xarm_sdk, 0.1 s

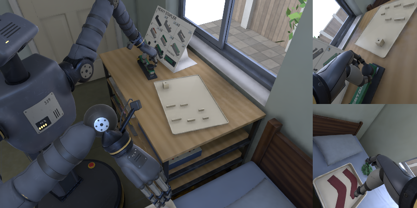R 609 -40 310, 0 0 -100, 100 0 0, 96, tips 15 -12 123, 21 106 124, 4 106 125, -13 107 122, -28 104 102. L 110 692 77, 0 1 -100, -94 -33 -1, 23, tips 17 -20 124, 17 -71 125, 7 -45 62, -10 -43 55, -22 -42 51. Base. Camera 806 -273 880, -41 60 -69, 84 54 -3
right.set_servo_cartesian([609.2, -39.8, 309.7, -180.0, -0.1, 90.0])
right.set_gripper_position(850)
right.move_thumb(14.9, -12.0, 123.1)
right.move_index(21.1, 105.6, 124.2)
right.move_middle(3.9, 106.3, 125.3)
right.move_ring(-12.5, 106.7, 121.6)
right.move_little(-28.1, 104.3, 102.2)
left.set_servo_cartesian([109.9, 691.8, 77.0, -179.6, 0.3, -70.8])
left.set_gripper_position(202)
left.move_thumb(16.9, -20.0, 124.3)
left.move_index(16.8, -70.7, 125.4)
left.move_middle(6.7, -44.8, 62.5)
left.move_ring(-9.9, -42.8, 55.5)
left.move_little(-22.0, -42.0, 50.6)
base.move(0.0, 0.0, 0.0)

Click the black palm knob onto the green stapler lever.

right.set_servo_cartesian([609.6, -37.6, 309.5, -180.0, 0.0, 90.0])
left.set_servo_cartesian([109.1, 692.3, 63.9, -179.9, 0.0, -70.8])
left.set_gripper_position(65)
left.move_thumb(19.8, -55.1, 112.4)
left.move_index(20.2, -36.3, 111.9)
left.move_middle(6.8, -44.8, 62.4)
left.move_ring(-10.0, -42.6, 55.6)
left.move_little(-21.5, -42.0, 50.9)
